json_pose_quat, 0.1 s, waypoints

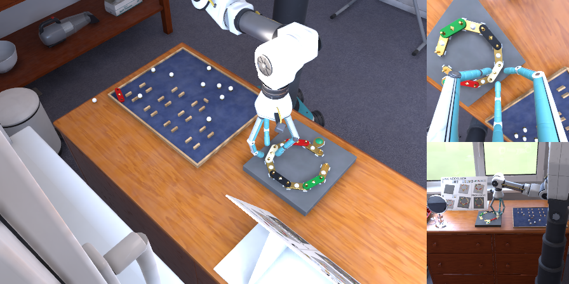R 488 -366 41, 3 0 -100, -77 -63 -3, 33, tips 0 -23 199, 20 12 199, -20 12 199. Base. Camera 998 -736 837, -58 24 -78, 42 91 -3
{"arm": {"position": [0.488, -0.366, 0.041], "rotation": [0.009, -0.904, 0.427, -0.014], "gripper": 0.033, "thumb": [0.000, -0.023, 0.199], "index": [0.020, 0.012, 0.199], "middle": [-0.020, 0.012, 0.199]}, "base": [0.000, 0.000, 0.000]}

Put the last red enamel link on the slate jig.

{"arm": {"position": [0.491, -0.365, 0.043], "gripper": 0.034, "thumb": [0.000, -0.023, 0.200], "index": [0.020, 0.011, 0.199]}, "base": [0.000, -0.001, -0.001]}
